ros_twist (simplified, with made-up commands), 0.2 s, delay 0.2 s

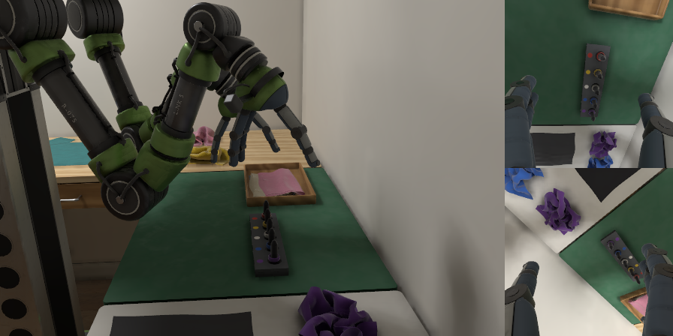R 525 -370 285, 15 0 -99, -82 56 -12, 126, tips 0 -76 145, 12 75 147, -12 74 147. L 483 -86 212, 11 0 -99, 99 2 11, 126, tips 0 75 146, 12 -74 147, -12 -74 147. Base. Camera 465 -1064 509, 3 94 -33, 100 -4 -2

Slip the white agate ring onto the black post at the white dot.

right_twist: {linear: {x: -0.008, y: 0.011, z: -0.008}, angular: {x: -0.04, y: 0.02, z: 0.04}}
right_gripper: {position: 0.126}
right_thumb: {thumb_x: 0.000, thumb_y: 0.000, thumb_z: 0.000}
right_index: {index_x: 0.000, index_y: 0.000, index_z: 0.000}
right_middle: {middle_x: 0.000, middle_y: 0.000, middle_z: 0.000}
left_twist: {linear: {x: -0.015, y: 0.050, z: 0.003}, angular: {x: 0.00, y: 0.00, z: 0.02}}
left_gripper: {position: 0.126}
left_thumb: {thumb_x: 0.000, thumb_y: 0.000, thumb_z: 0.000}
left_index: {index_x: 0.000, index_y: 0.000, index_z: 0.000}
left_middle: {middle_x: 0.000, middle_y: 0.000, middle_z: 0.000}
cmd_vel: {linear: {x: 0.000, y: 0.000}, angular: {z: 0.00}}
